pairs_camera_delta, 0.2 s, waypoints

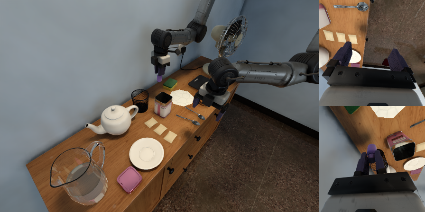R 2 -184 796, -4 71 70, 61 58 -54, 19. L 193 15 593, -4 71 71, 74 49 -45, 94. Base. Camera 1418, 4 -71 -70

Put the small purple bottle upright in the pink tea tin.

R: position x=+10 y=+17 z=-48 rotation rx=+0.2 ry=-4.3 rz=-4.2 grip=-19 | L: position x=+0 y=+0 z=-1 rotation rx=-0.1 ry=+0.0 rz=+0.0
